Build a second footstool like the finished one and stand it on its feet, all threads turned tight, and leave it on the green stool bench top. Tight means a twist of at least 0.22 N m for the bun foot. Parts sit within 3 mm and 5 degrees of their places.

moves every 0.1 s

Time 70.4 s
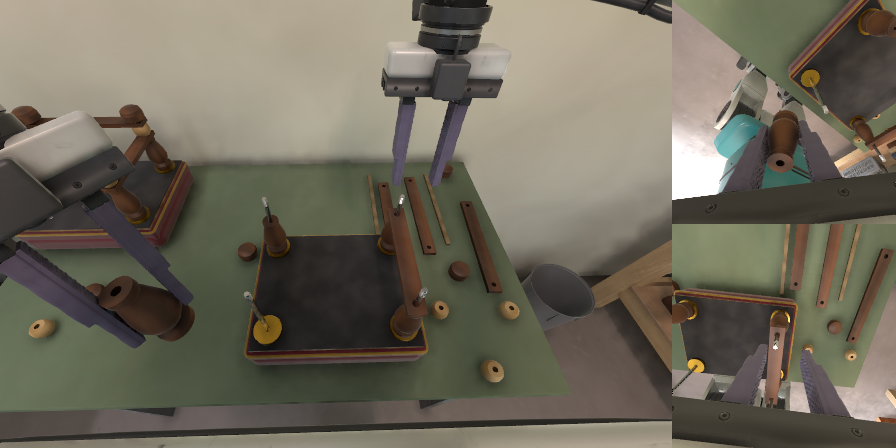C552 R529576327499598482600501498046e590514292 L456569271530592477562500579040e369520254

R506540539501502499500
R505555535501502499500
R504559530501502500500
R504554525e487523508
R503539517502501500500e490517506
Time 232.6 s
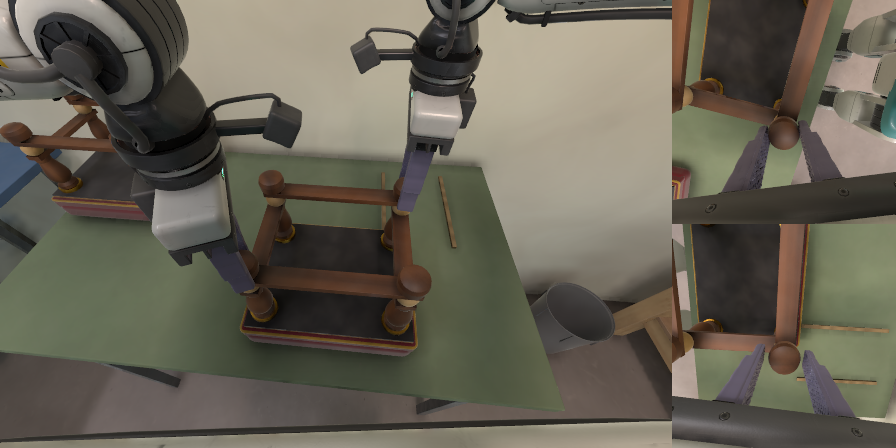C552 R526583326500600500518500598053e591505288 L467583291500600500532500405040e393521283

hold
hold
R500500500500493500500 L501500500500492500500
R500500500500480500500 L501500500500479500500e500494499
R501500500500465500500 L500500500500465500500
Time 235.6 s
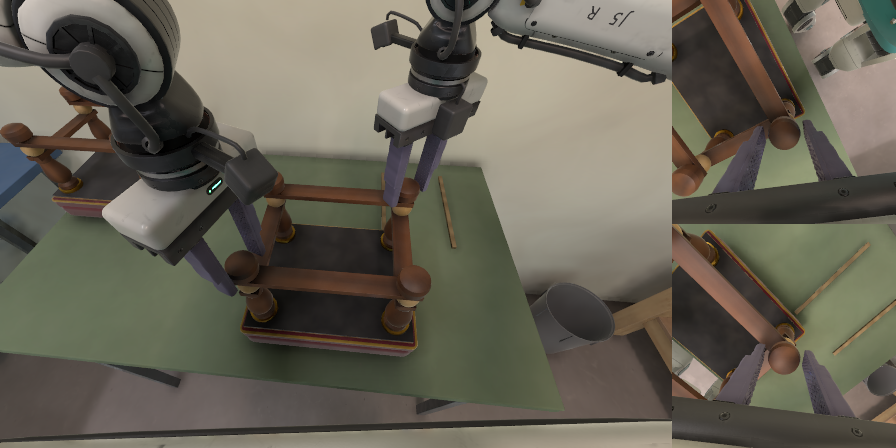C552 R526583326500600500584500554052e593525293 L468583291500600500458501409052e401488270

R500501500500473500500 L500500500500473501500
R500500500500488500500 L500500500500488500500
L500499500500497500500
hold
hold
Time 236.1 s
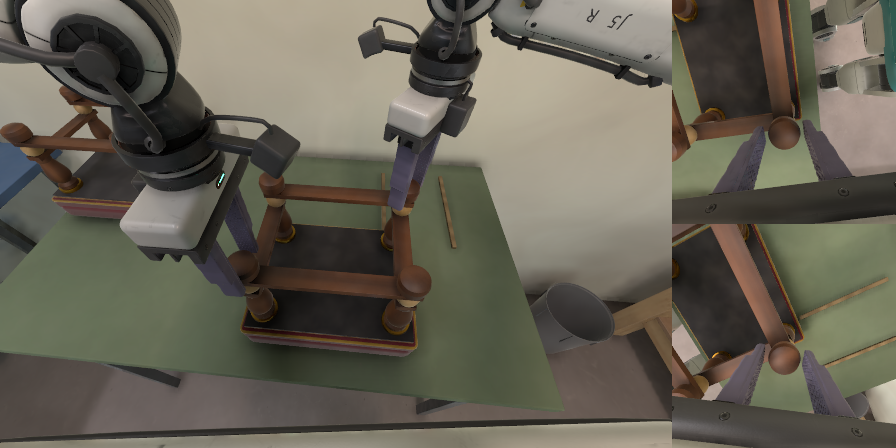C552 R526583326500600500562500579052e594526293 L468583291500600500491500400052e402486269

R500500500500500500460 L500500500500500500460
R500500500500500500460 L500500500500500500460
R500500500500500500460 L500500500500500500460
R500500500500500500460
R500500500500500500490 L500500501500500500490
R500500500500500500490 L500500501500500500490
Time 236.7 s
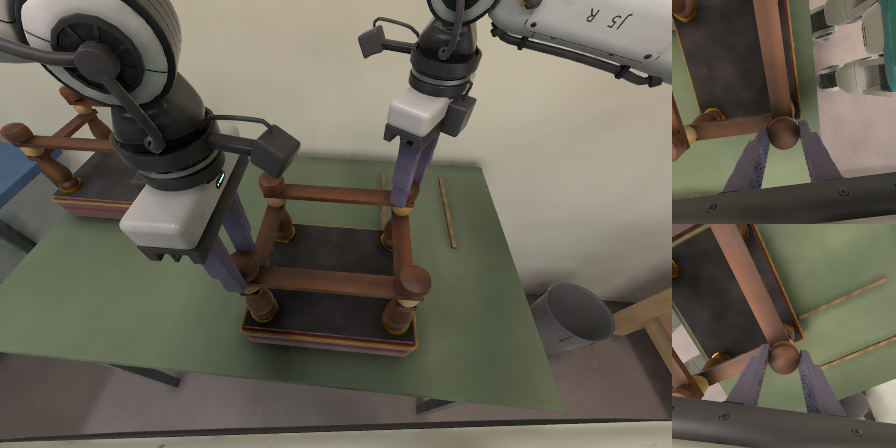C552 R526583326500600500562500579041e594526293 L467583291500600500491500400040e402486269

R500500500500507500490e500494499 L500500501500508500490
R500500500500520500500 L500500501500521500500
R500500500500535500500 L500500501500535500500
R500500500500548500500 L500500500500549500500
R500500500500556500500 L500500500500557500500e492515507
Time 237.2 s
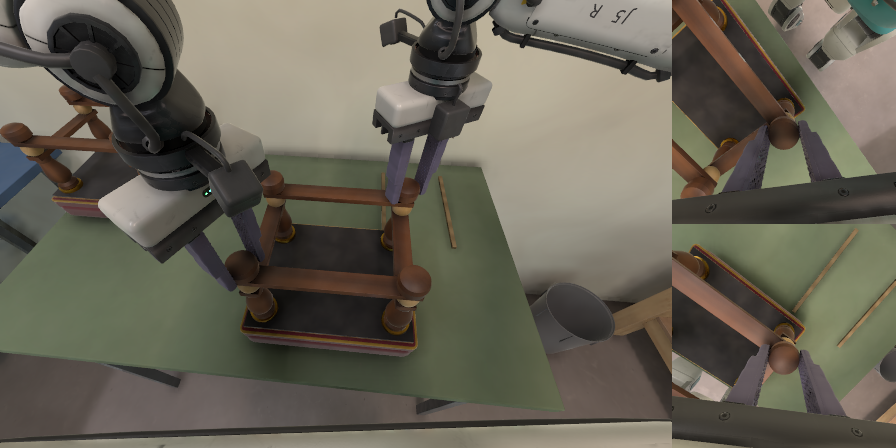C552 R526583326500600500595500530041e594524293 L468583291500600500435500424040e400490271

R500500500500558500500 L500500500500559500500
R500500500500559500500 L500500500500559500500
R500500500500559500500 L500500499500559500500e494514507
R500500500500558500500 L499500499499559500500
R500500500500558500500e499493499 L499500499499559500500
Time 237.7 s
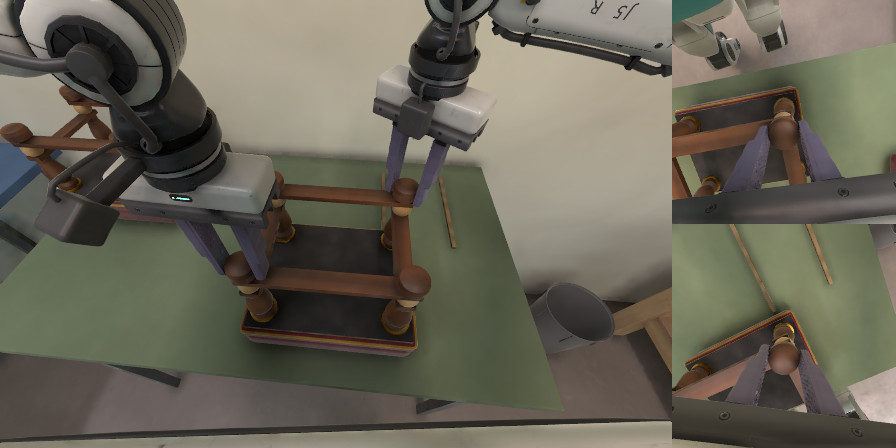C552 R526583326500600500570500428041e593522293 L468583291500600500403500525040e396499275

R500500500500559500500 L499500499500559500500e496513505
R500500500500559500500 L498500499500559500500
R500500500500558500500 L498501499500559500500
R500500500500558500500 L498501500500559501500e497511504
R500500500500559500500e501491497 L497501500500559501500
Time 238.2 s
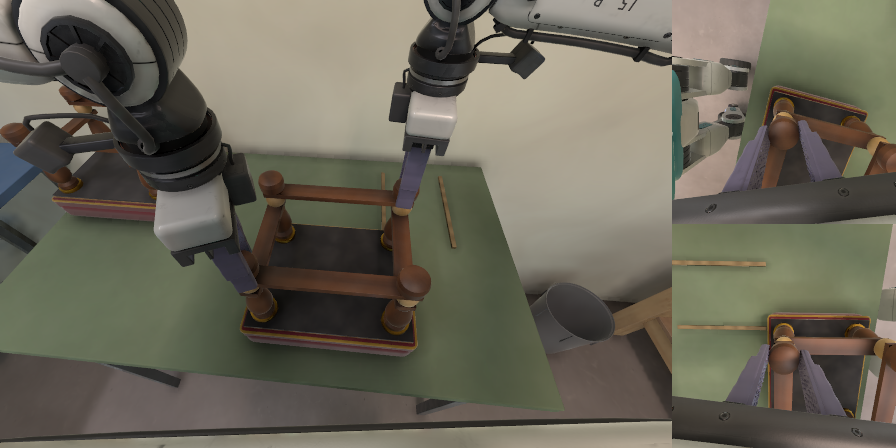C552 R526583326500600500467500406041e593519292 L468583291501600500480500598040e394506278

R500500499500559500500 L497501500500559501500
R500500499500558500500 L497501501500559501500
R500500499500558500500 L497501501500559501500e499508503
R500500499500559500500 L497501501500559501500
R500500499500559500500 L497501502500559501500
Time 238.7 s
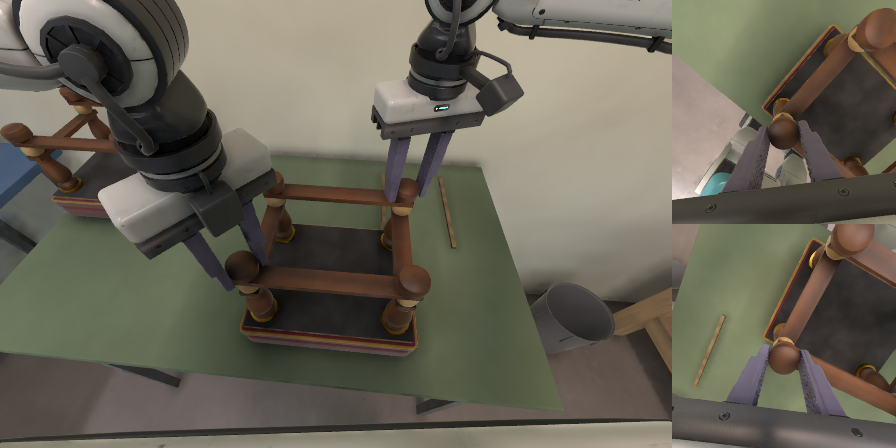C552 R526583326500600501403500477041e593515291 L468583291500600500572500569040e393512280

R500500499499558500500 L498501502500559500500
R500500499499558500500e498490497 L498501502501559500500e499508502
R500500499500558500500 L498501502501559500500
R500500499500558500500 L499501502501559500500
R499500499500559500500 L499501502501559500500e500507502
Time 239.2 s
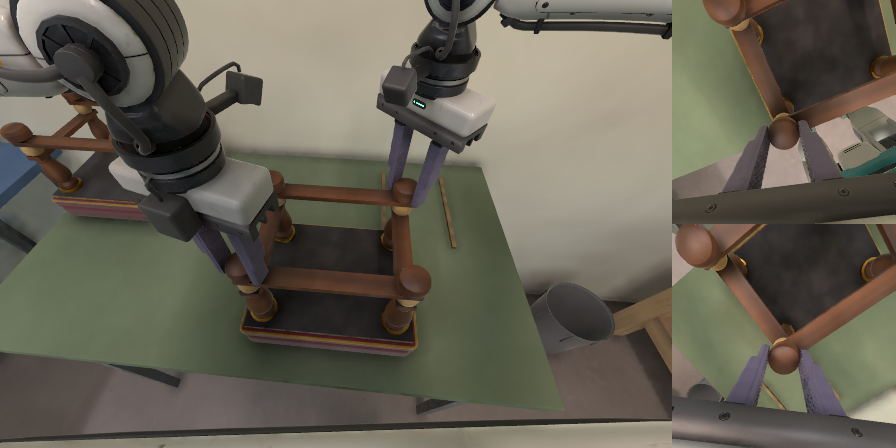C552 R526583326500600500444500583041e592510290 L468583291500600500589500455040e393517282

R499500499500559500500 L499501502501560500500
R499500499500552501500 L500501502501553500500
R499500500500542501500 L500500502500542500500
R500500500500527500500 L500500502500528500500
R500500500500512500500 L500500502501513500500
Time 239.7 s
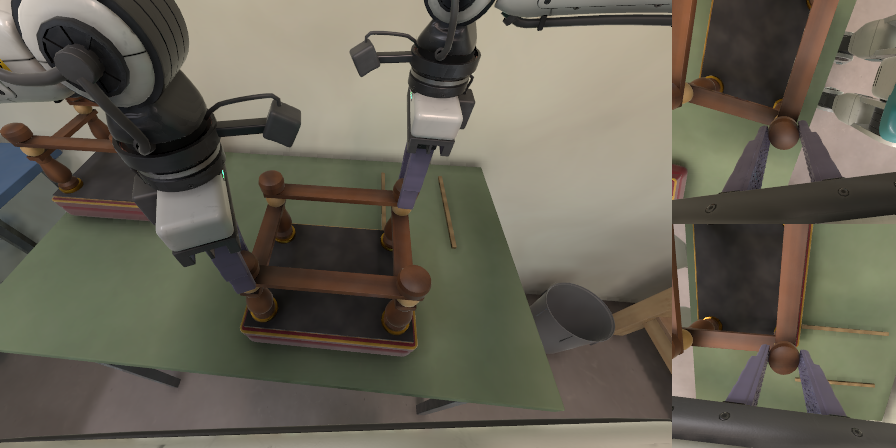C552 R526583326500600500517500599041e591507289 L468583291500600500533500406040e393522283

hold
hold
R500500500500500500511 L500500501500499500512
hold
hold
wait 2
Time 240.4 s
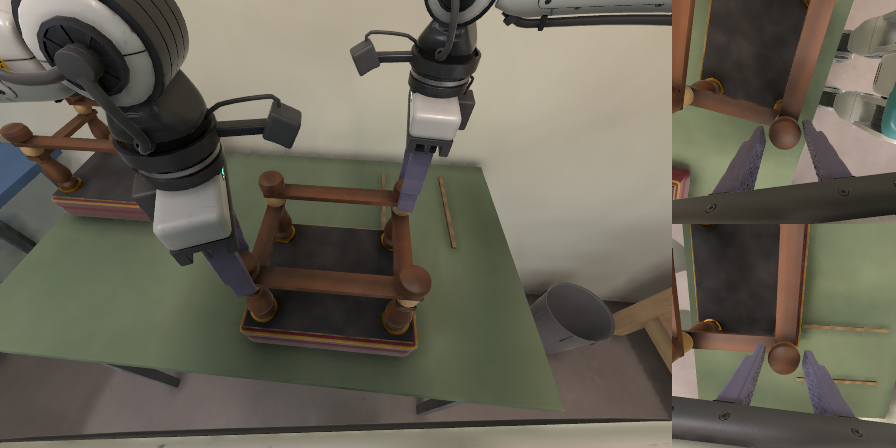C552 R526583326500600500518500598052e591507289 L467583291500600500532500405052e393522283

hold
R500500500500497500500 L500500500500498500500
R499500500500486500500 L500500500500486500500
R500500500500473500500e500501501 L500500500500472500500e500493498
R500500500500458500500 L500501500500458500500
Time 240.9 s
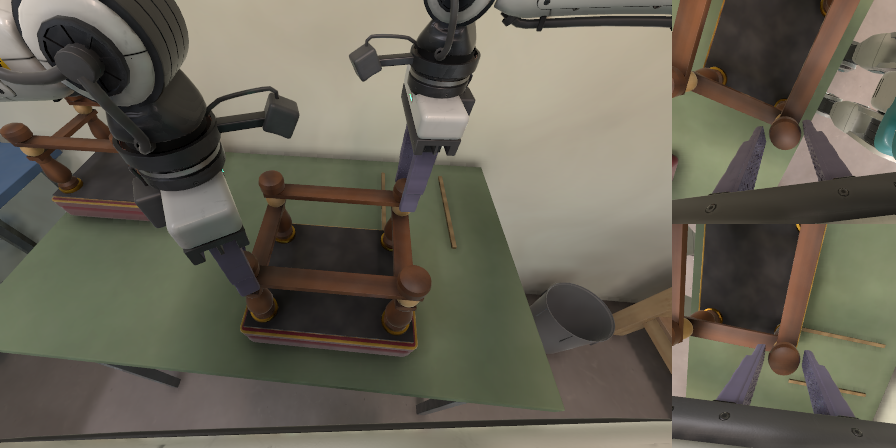C552 R526583326500600500497500600052e591507289 L467583291500600500552500414052e393520283

R500500500500447500500 L501500500500447500500
R500501500500443500500 L500500500500442500500e501490497
R500500500500442500500 L500500500500441500500
R500500500500441500500 L500500500500441500500
R500500500500441500500 L500500500500441500500e501489497
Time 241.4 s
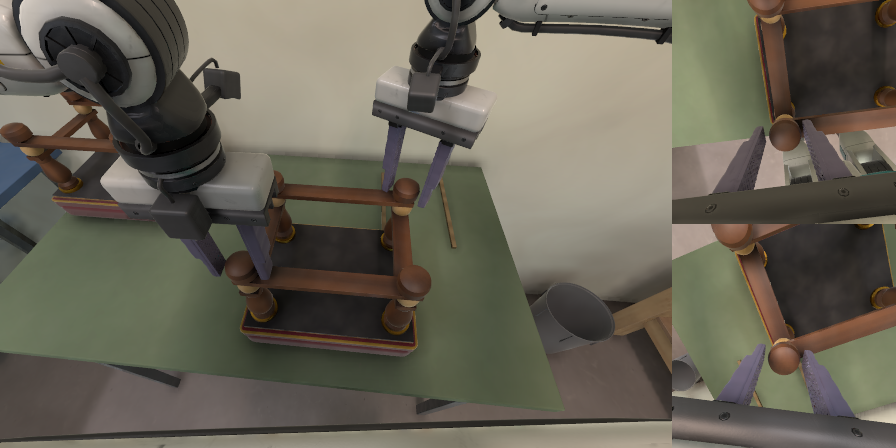C552 R526583326500600500417500556052e592512290 L467583291500600500600500492052e393516282

R500500500500442500500 L500500500500441500500
R500500500500442500500e501505501 L500500500500441500500
R500500500500442500500 L500500500500441500500
R500500500500441500500 L500500500500440500500e501488496
R500501500500441500500 L501500500500441500500
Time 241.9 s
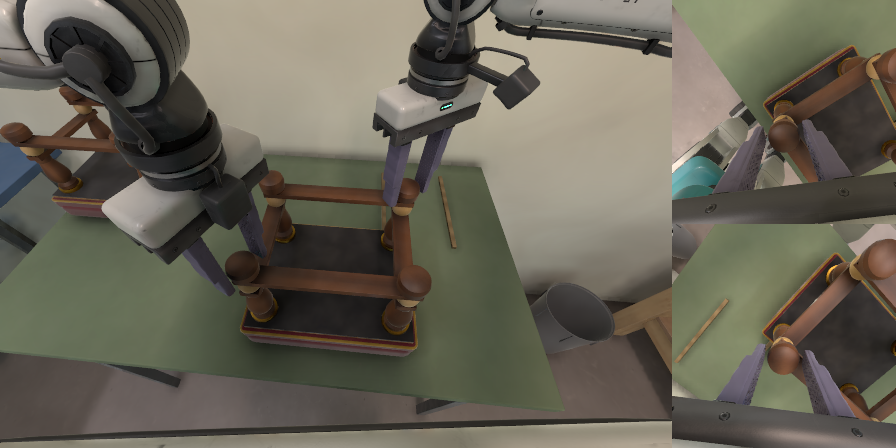C552 R526583326500600500419500441052e593516291 L468583291500600500540500592052e394510280

R500500500500442500500 L500500499500441500500
R500500500500442500500 L500500500500441500500e500487494
R500500500500442500500 L500500500500441500500
R500500500500441500500e501503500 L500499500501441500500
R500500500500441500500 L500500500501441500500
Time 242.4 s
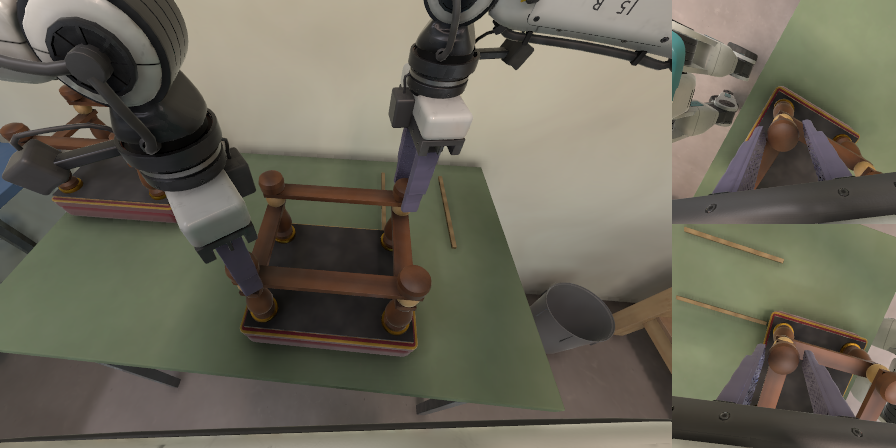C552 R526583326500600500505500400052e593520292 L468583291500600500444500583052e395503277

R500500500500442500500 L500500500500441500500
R500500500500442500500 L500500500500441500500e504485494
R500500500500442500500 L500500500500441500500
R500500499500441500500 L500499500500441500500
R500500500500441500500 L500500500500441500500e506485493
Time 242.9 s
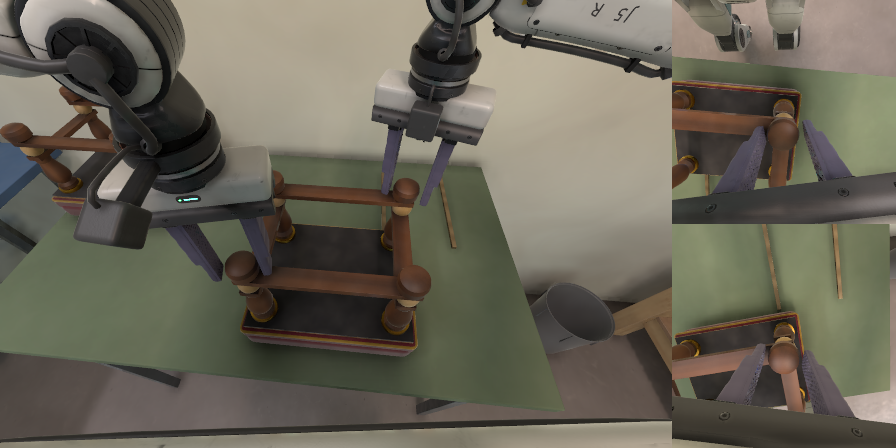C552 R526583326500600500592500460052e594523293 L468583291500600500401500486052e397496274

R500500501500442499500 L500500500500441500500
R500500500500442499500e499502501 L500500500500441500500
R500500500500443500500 L500500500500443500500
R500500500500453500500 L500500500500452500500
R500500500500465500500 L500500500500464500500
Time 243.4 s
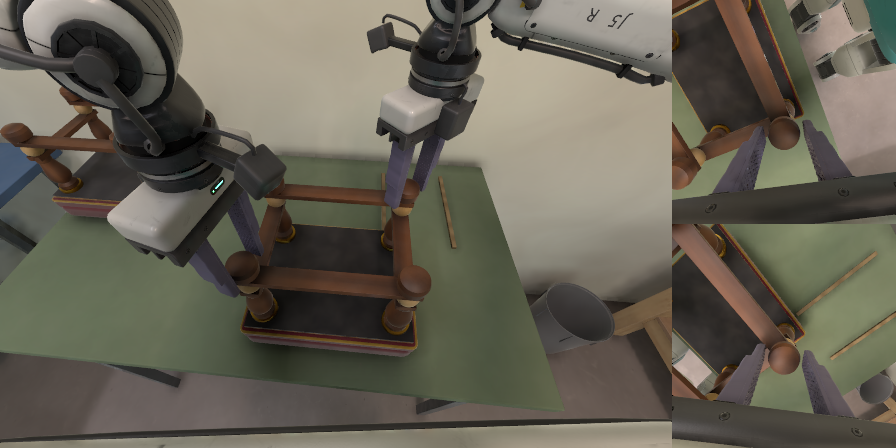C552 R526583326500600500574500567052e594525293 L468583291500600500474500403052e401488270

R500500500500480500500 L500500500500480500500e506492496
hold
hold
hold
R500500500500500500460 L500500500500500500460
R500500500500500500460 L500500500500500500460
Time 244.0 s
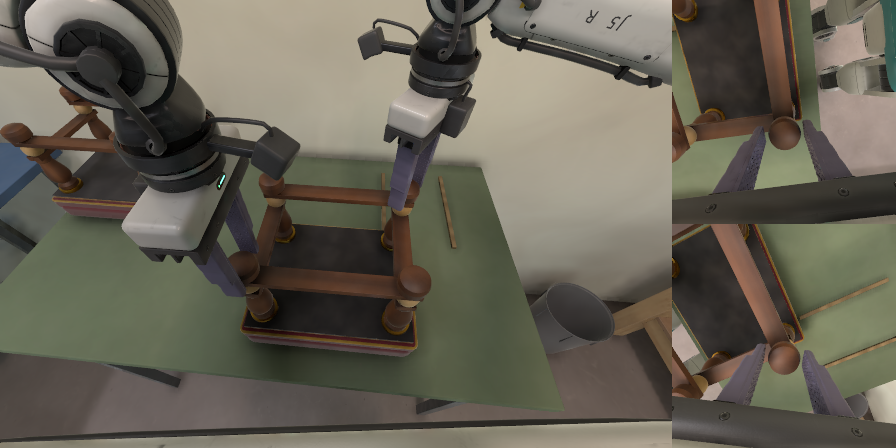C552 R526583326500600500561500579052e594526293 L468583291500600500491500400052e402486269

R500500500500500500460 L500500500500501500460
hold
R500500500500500500460 L500500500500500500500
R500500500500500500490 L500499501500500500490
R500500500500503500490 L500499501500502500490
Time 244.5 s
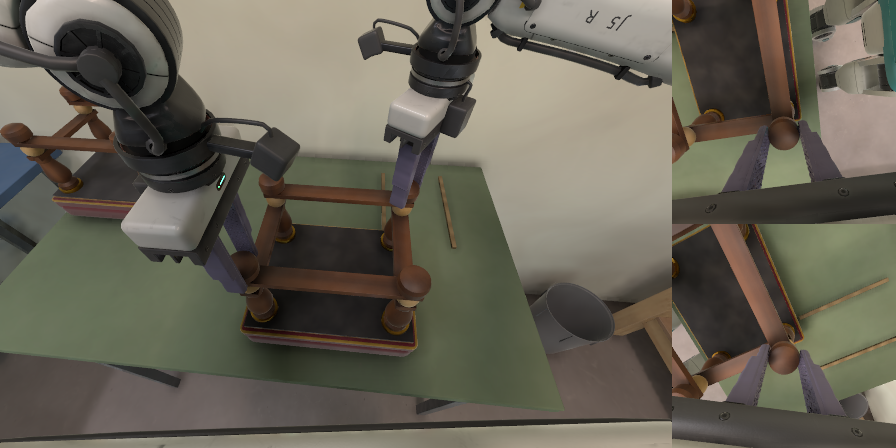C552 R526583326500600500561500579040e594526293 L468584291500600500491500400040e402486269

R500500500500514500490 L500499501500513500490
R500500500500527500500 L500499501500528500500
R500500500500542500500e500494499 L500500501500543500500
R500500500500553500500 L500500500500553500500
R500500500500557500500 L500500500500558500500
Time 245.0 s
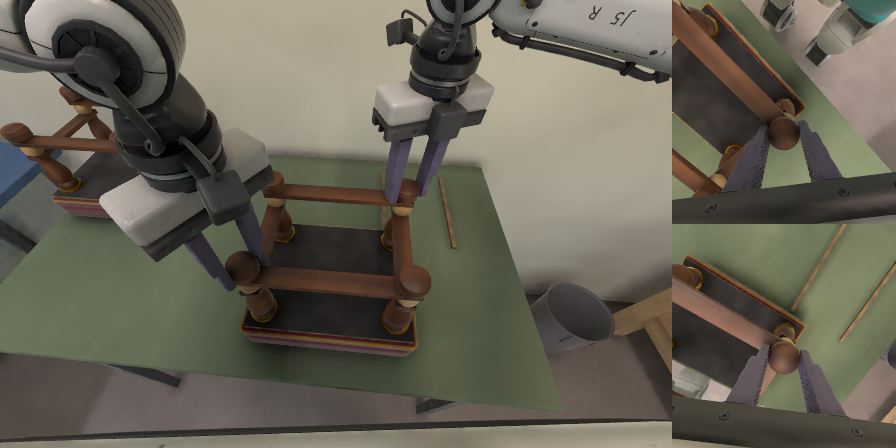C552 R526583326500600500598500519040e594524293 L468583291500600500427500431040e399492272

R500500500500558500500 L500500500500559500500e493514506
R500500500500559500500 L500500500500559500500
R500500500500559500500e499493499 L499500500500559500500
R500500500500559500500 L499500500500559500500
R500500500500559500500 L499500499500559500500e495512505
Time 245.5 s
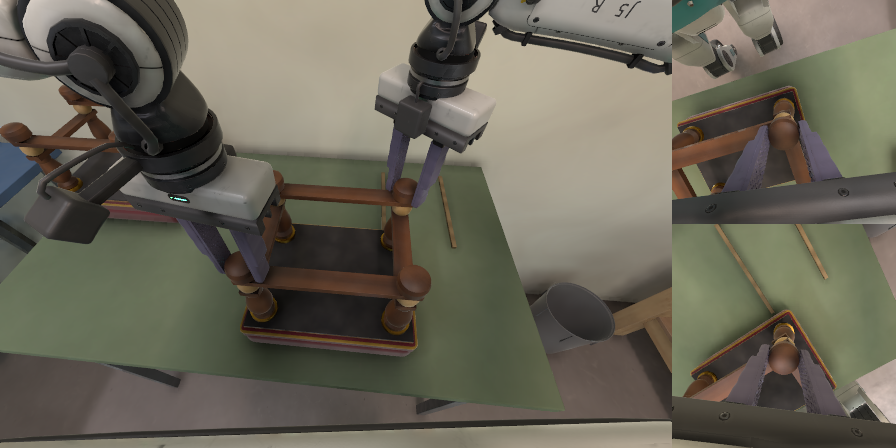C552 R526583326500600500561500421040e593521292 L468583291500600500406500535040e396500276

R500500500500558500500 L499500500500559500500
R500500500500558500500 L498500500500560500500
R500500500500559500500 L498500500500560500500e496512503
R500500500500559500500e500492498 L498500500500559501500
R500500499500558500500 L498500500500559501500
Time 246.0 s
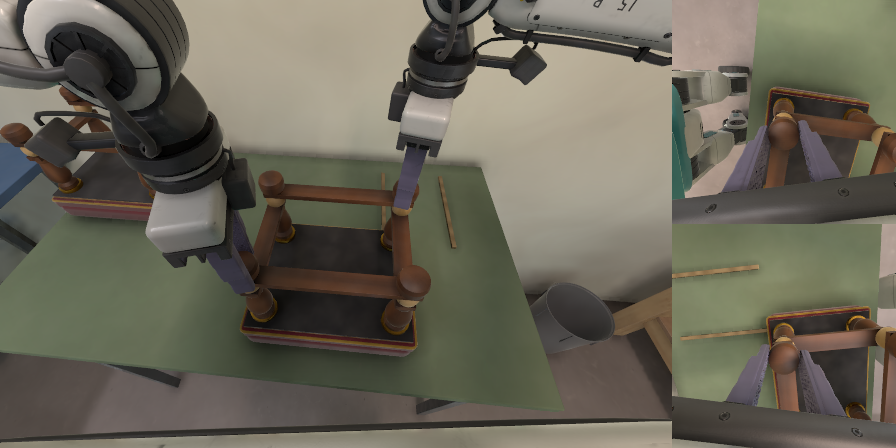C552 R526584326500600500457500410040e593518292 L468584291500600500491500600040e394507279

R500500499500558500500 L498500500500559501500
R500500499500559500500 L497500501500559501500
R500500499500559500500e500492497 L497500501500559500500e498509502
R500500499500558500500 L498500501500559500500
R500500499500558500500 L498500502500559501500
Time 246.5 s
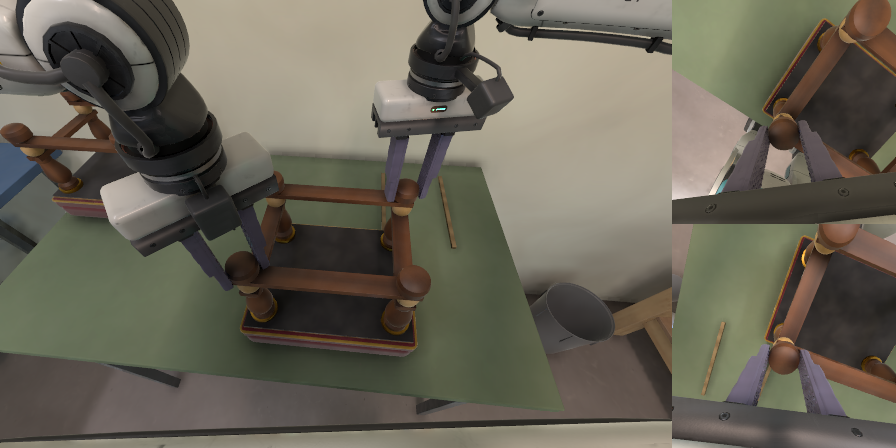C552 R526583326500600500400500498040e593514291 L468584291501600499586500551040e393513281

R500500499500559500500 L498500502501559501500e500508503
R500500499500559500500 L498500502501559500500
R500500499500558501500e499490497 L498500502501559500500
R499500499500558501500 L499500502501559500500
R499500499500559500500 L499500502501559500500e501507502
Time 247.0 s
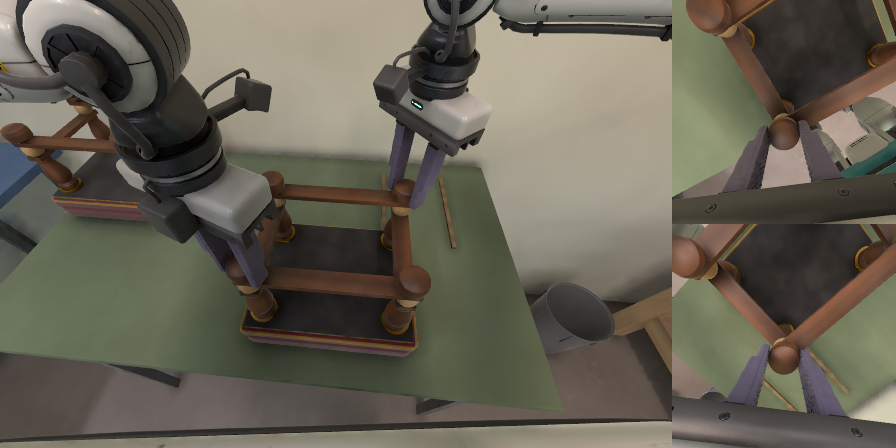C552 R526584326500600500454500589040e592510290 L468584291500600500584500445040e393519282

R499500499500557500500 L499500502500557500500
R499500499500547500500 L500500502500548500500
R499500500500535500500 L500500502501536500500
R499500500500519500500 L500500502501520500500
hold
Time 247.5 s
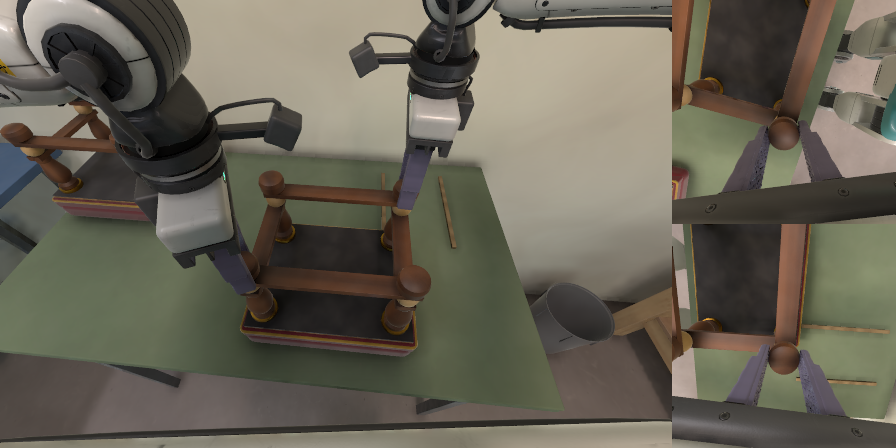C552 R526584326500600500518500598040e591507289 L467584291500600500532500405040e393522283

R499500500500501500500 L500499501500501500500
hold
hold
R499500500500500501512 L500499501500499500512
hold
R500500500500500500500
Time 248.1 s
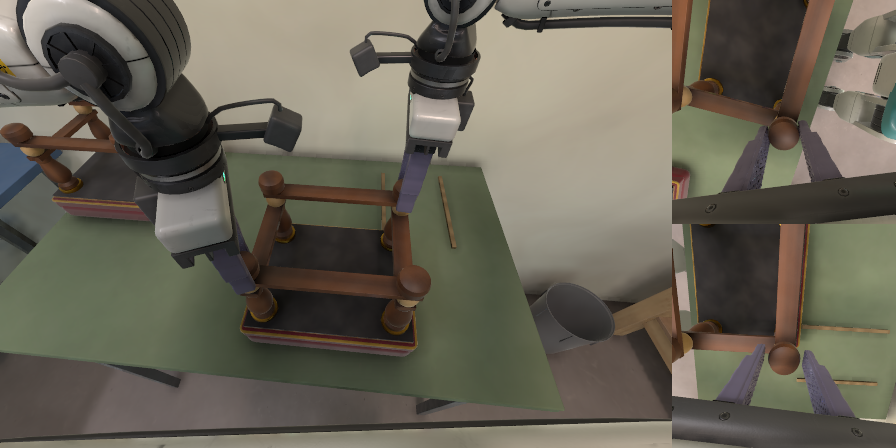C552 R526584326500600500518500598052e591507289 L467584291500600500532500405040e393522283

hold
hold
R500500500
hold
hold
R500500500500498500500 L500500500500498500500
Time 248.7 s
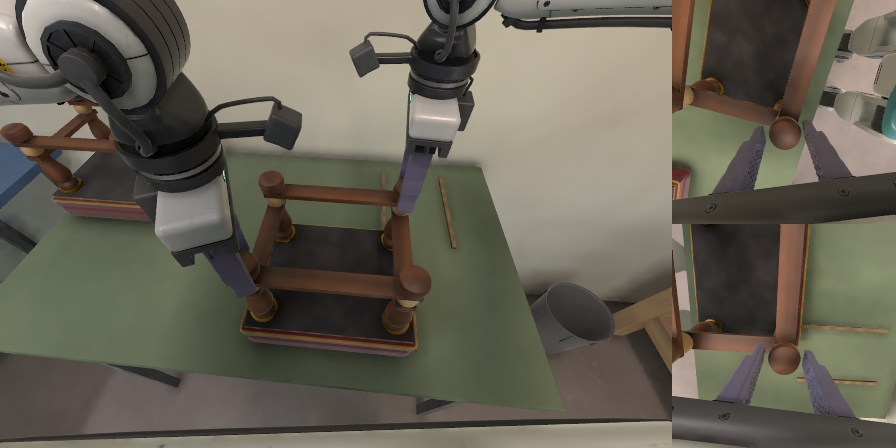C552 R526584326500600500518500598052e591507289 L467584291500600500532500405052e393522283

R500500500500486500500 L501501500500486500500e500495499
R500500500500472500500 L501500500500472500500
R500500500500458500500e501504501 L500500500500457500500
R500501500500447500500 L500500500500447500500
R500500500500443500500 L500500499500442500500e500490497
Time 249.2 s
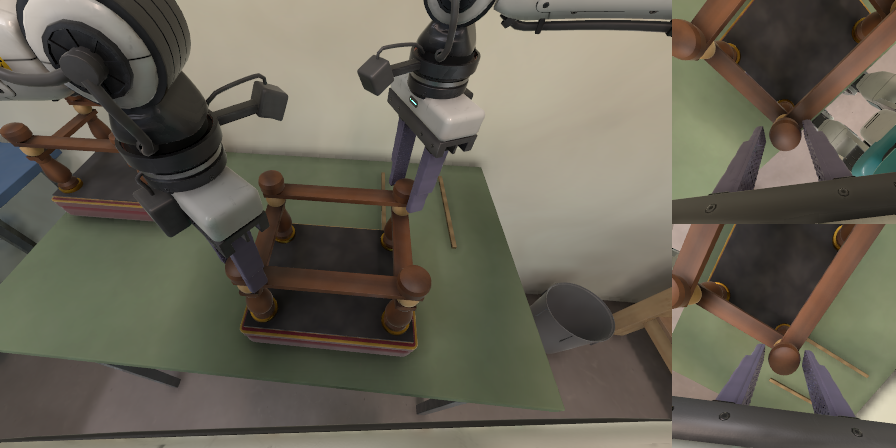C552 R526583326500600500458500591052e592509290 L468583291500600500581500441052e393519283

R500500500500442500500 L500500500500441500500
R500500500500441500500 L500500500500441500500
R500500500500441500500 L500500500500441500500e500490497
R501500500500442500500 L500500500500441500500
R500500500500442500500 L500500500500441500500
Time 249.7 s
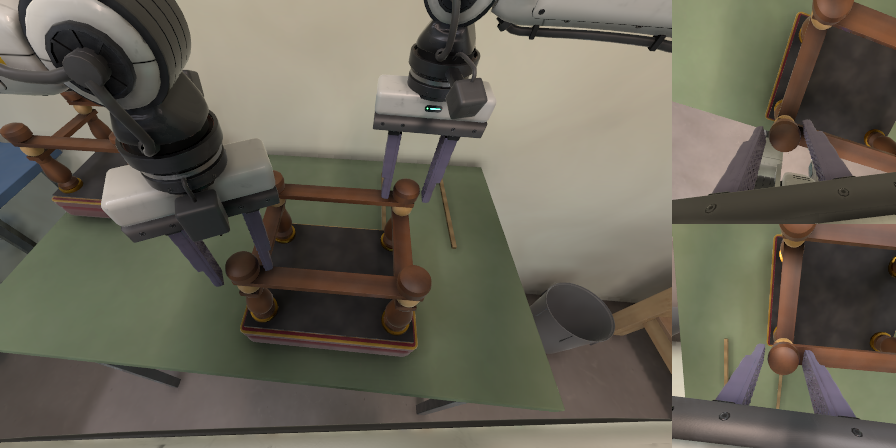C552 R526584326500600500400500504052e593515291 L467584291500600500588500547052e393514281

R500500500500441500500e501505501 L500500500500441500500e500489496
R500500501500441500500 L500500500500441500500
R500500500500442500500 L501500500500441500500
R500500500500442500500 L500500500500441500500e501488495
R500500500500442500500 L500500500501441500500
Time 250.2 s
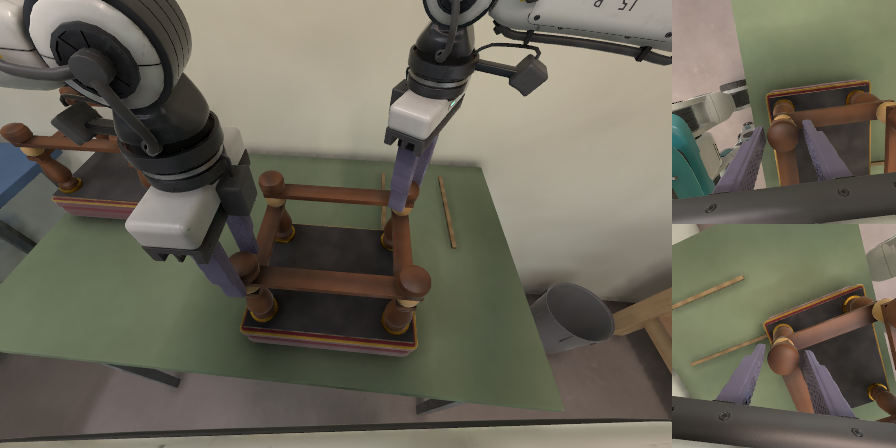C552 R526584326500600500442500418052e593518292 L468584291500600499508501600052e394508279

R500500500500441500500e502504500 L500499499501441500500
R500500500500441500500 L500500500500441500500
R500501500500442500500 L500500500500441500500e502488495
R500501500500442500500 L500500500500441500500
R500500500500441500500 L500500500500441500500e504486494
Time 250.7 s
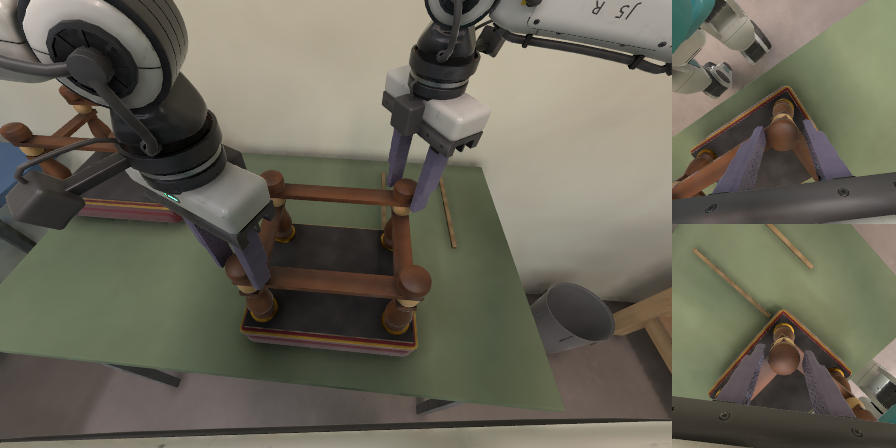C552 R526583326500600500557500418052e594521292 L468583291500600500409500541052e395501276

R500500500500441500500 L500500500500441500500
R500499500500442500500 L500499500500441500500
R500500500500442499500e499502501 L500500500500441500500e506484493
R500500500500442499500 L500500500500441500500
R500500500500441500500 L500500500500441500500
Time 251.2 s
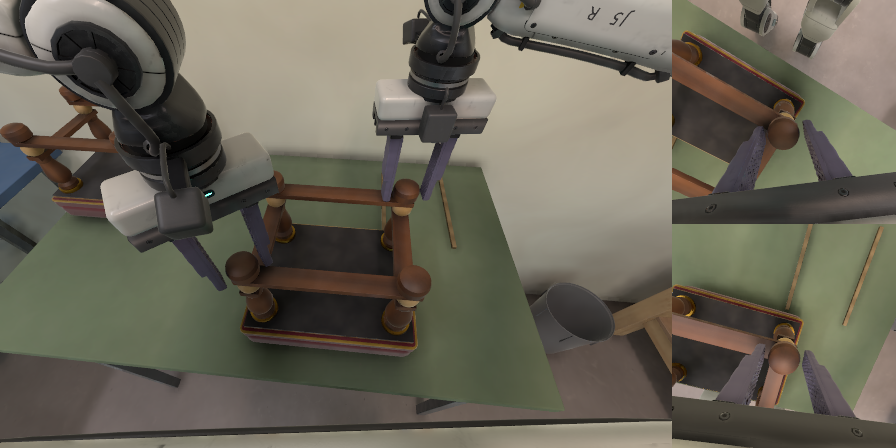C552 R526584326500600500599500514052e594524293 L468584291500600500424500435052e398493273

R500500500500443500500 L500500500500443500500
R500500500500453500500 L500500500500452500500
R500500500500465500500 L500500500500464501500
R500500500500480500500 L500500500500480501500
hold
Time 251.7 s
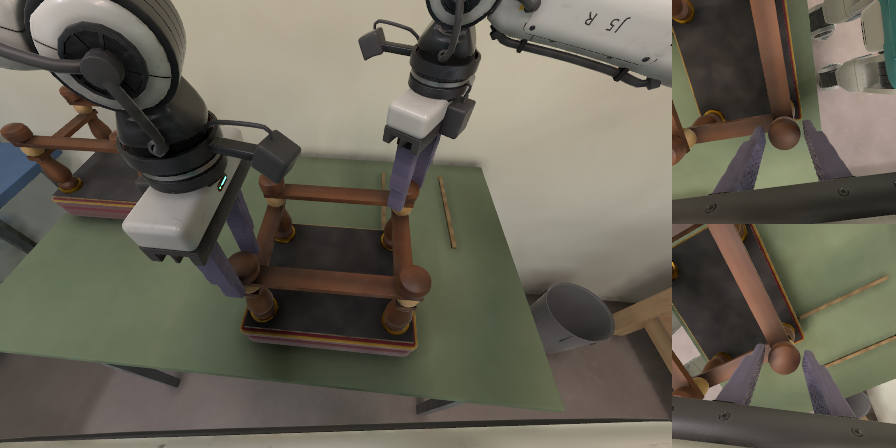C552 R526584326500600500562500579052e594526293 L468584291500600500491500400052e402488270

hold
hold
R500500500500500500460 L500500500500500499460
R500500500500500500460 L500500500500500499460
R500500500500500500460 L500500500500500500460
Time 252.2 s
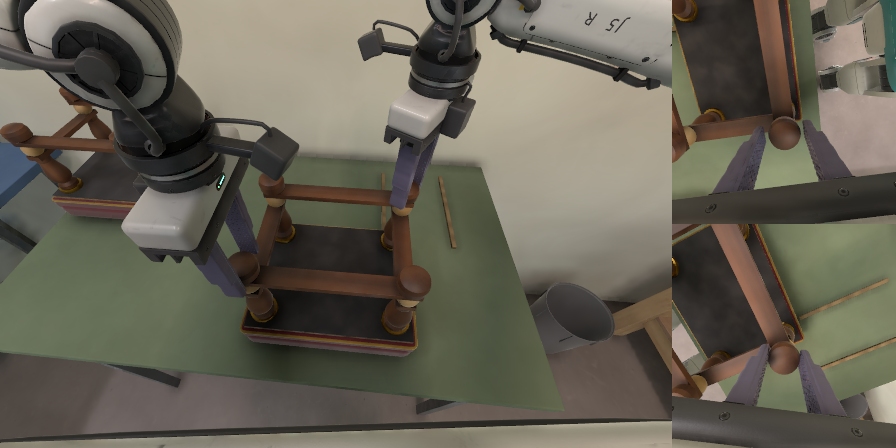C552 R526584326500600500561500579041e594526293 L468584291500600500491500400052e401488270

R500500500500500500460
hold
L500500501500500500490
R500500500500507500500e500494499 L500500501500507500490
R500500500500519500500 L500500501500518500490e498502501
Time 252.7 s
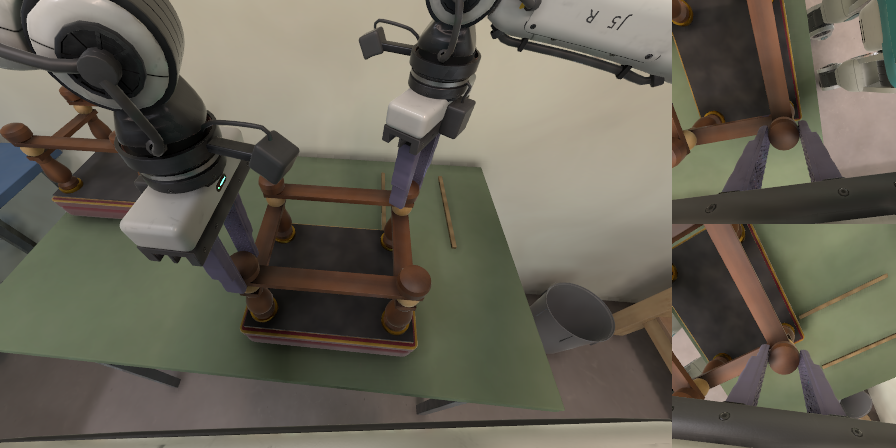C552 R526583326500600500567500574040e594525293 L468584291500600500484500401040e401488270

R500500500500533500500 L500500501500531500500
R500500500500545500500 L500500501500543500500
R500500500500552500500 L500500500500549500500
R500500500500554500500 L500500500500551500500
R500500500500554500500 L500500500500551500500
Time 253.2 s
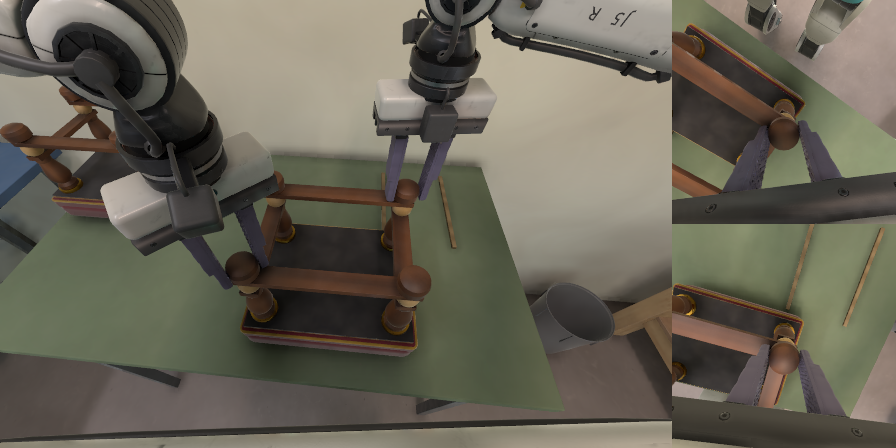C552 R526584326500600500600500494040e594524293 L468584291500600500415500447040e398494273

R500500500500554500500 L500500500500551500500e494510504
R500500500500555500500 L499500500500552500500
R500500500500555500500e499493499 L499500500500552500500
R500500500500554500500 L499500500500551500500
R500500500500554500500 L499500500500551500500
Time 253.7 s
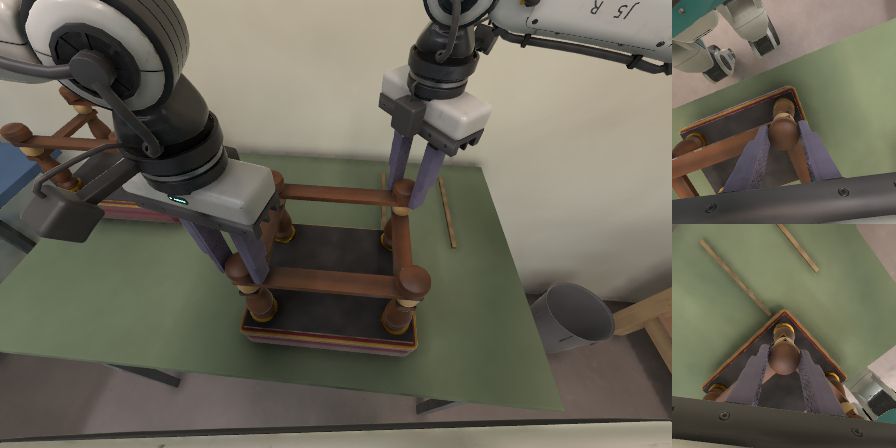C552 R526584326500600500546500411040e593521292 L468584291500600500408500540040e396501276

R500500500500555500500 L499500500500552500500e496510503
R500500500500555500500 L498500500500552500500
R500500500500554500500 L498500500500551500500
R500500500500554500500e501493498 L498500500500551500500
R500500499500555500500 L498500500500552501500
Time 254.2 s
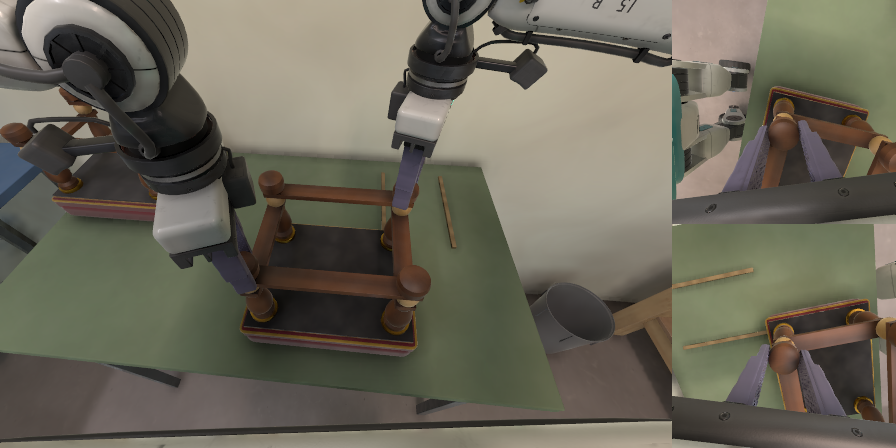C552 R526584326500600500458500409040e593518292 L468584291501600500471500596040e394507279

R500500499500556500500 L498500500500553501500e499508503
R500500500500550501500 L499500501500548500500
R499500500500540501500 L500500501500538500500
R500500500500527500500 L500500500500526500500
R500500500500513500500
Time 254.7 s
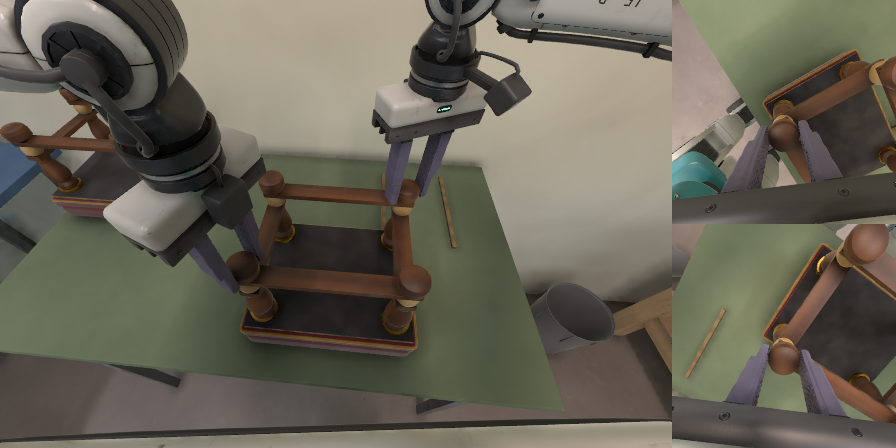C552 R526584326500600500406500466041e593516291 L468584291500600500545500589041e393511280

R500500500500504500500 L500500500
L500500500500501500500
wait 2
R500500500500512500500e499494499 L500500500500512500500
R500500500500525500500 L500500500500525500500
R500500500500537500500 L500500500500537500500
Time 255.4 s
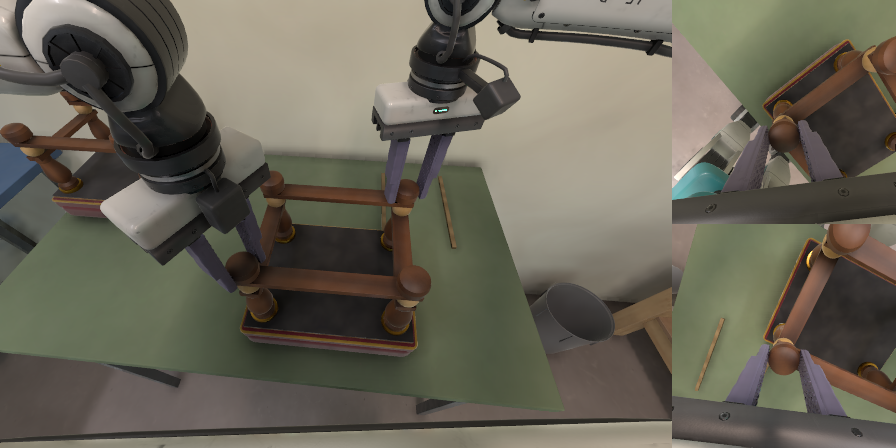C552 R526584326500600500402500480041e593515291 L467584291500600500557500582041e393512280

R500500500500545500500 L501500499500545500500e501505502
R500500500500541500500 L500500499500541501500
R500500500500531500500 L500500499500531501500
R500500500500518500500 L499500500499518500500
L499500500499507500500
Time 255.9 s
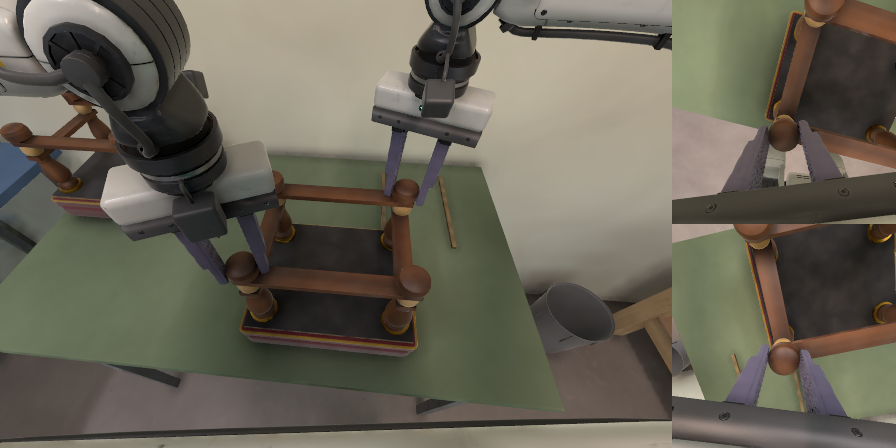C552 R526584326499600500410499545041e593513290 L468584291500600500595500530041e393515281

hold
hold
R501496500500502499500 L499496501500502500500
R501492499500504499500 L497492504500503500500
R503487496500508500500 L494488510501507500500
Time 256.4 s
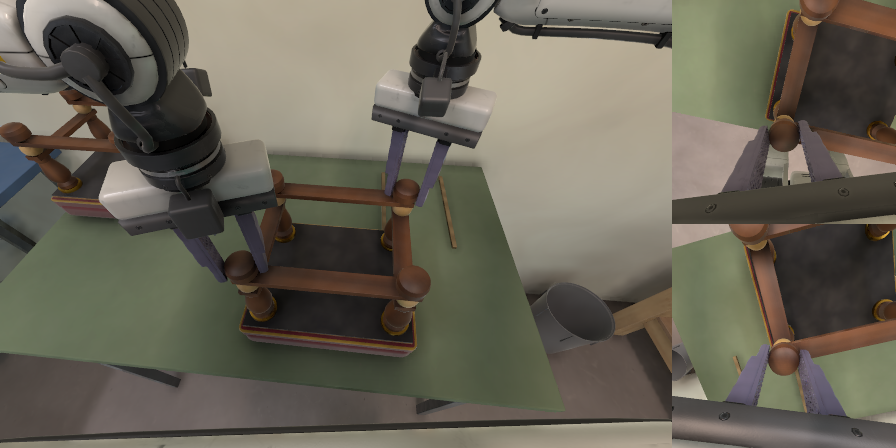C552 R526583325500600500412500547041e593512290 L467583292500600499597500526040e393515281

R505483494500511500500 L493484515501510500500
R505485493501513500500 L492483519501512500500
R504486492501514500500 L492488522501512500500
R504490491501514500500 L492493523501513500500
R503494491501514500500 L493497523501513500500e500502501
